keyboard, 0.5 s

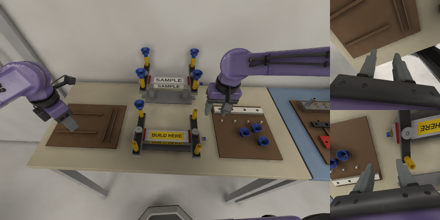R 186 458 345, -1 100 0, -100 -1 4, 50. L -338 462 295, 0 100 0, 80 0 -60, 38. Base. Camera 1464, 0 79 61, 100 0 0

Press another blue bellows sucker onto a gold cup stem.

R> d104 f24 s14
